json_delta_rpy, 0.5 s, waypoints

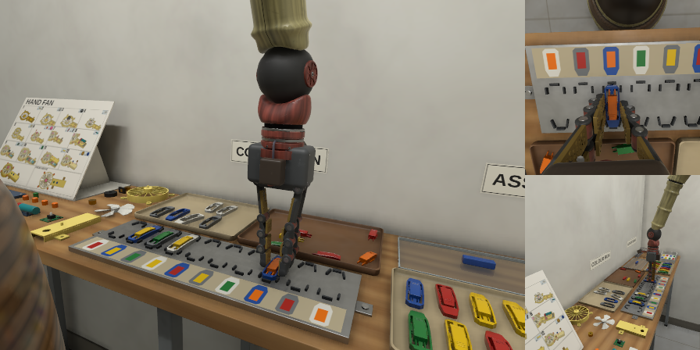R 498 -112 35, -1 0 -100, -1 100 0, 22. Base. Camera 85 -257 267, 90 38 -22, 40 -92 4

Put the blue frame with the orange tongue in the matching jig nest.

{"arm": {"position": {"x": -0.1, "y": 0.3, "z": -1.3}, "rotation": {"roll": 0.1, "pitch": -0.1, "yaw": -0.5}, "grip": 0.28}}
